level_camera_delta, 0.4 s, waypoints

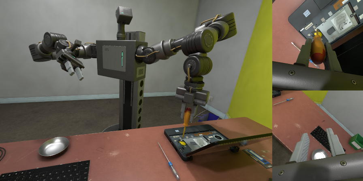R -244 114 514, 54 46 -71, -43 -57 -70, 36. L 224 256 454, 0 100 0, 79 0 -61, 25. Camera 389, 2 32 95, 100 -5 0

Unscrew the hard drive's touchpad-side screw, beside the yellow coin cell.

R500500499 L500503500499427501475
